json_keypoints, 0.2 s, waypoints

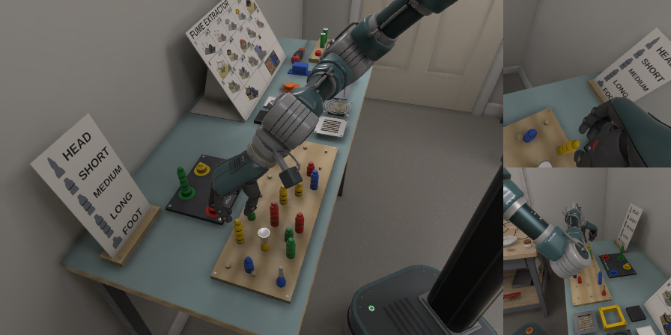R 534 -152 930, 1 -1 -100, 97 -24 1, 22, tips 15 28 125, 24 66 126, 6 65 125, -10 40 66, -21 39 60. Base. Camera 639 293 1487, -22 -69 -69, -93 36 -7
{"arm": {"points": [533.4, -151.0, 1050.1, 513.5, -147.0, 929.9, 554.6, -157.4, 930.3], "thumb": [14.5, 27.8, 124.5], "index": [23.7, 65.6, 125.8], "middle": [5.8, 64.9, 125.1], "ring": [-9.9, 40.3, 66.0], "little": [-21.0, 38.8, 59.8]}, "base": [0.0, 0.0, 0.000]}

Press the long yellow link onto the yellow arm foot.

{"arm": {"points": [533.9, -151.4, 1050.3, 513.8, -147.3, 930.2, 554.8, -157.6, 930.4], "thumb": [14.7, 27.9, 124.6], "middle": [5.8, 65.0, 125.0], "little": [-21.0, 39.3, 59.6]}}
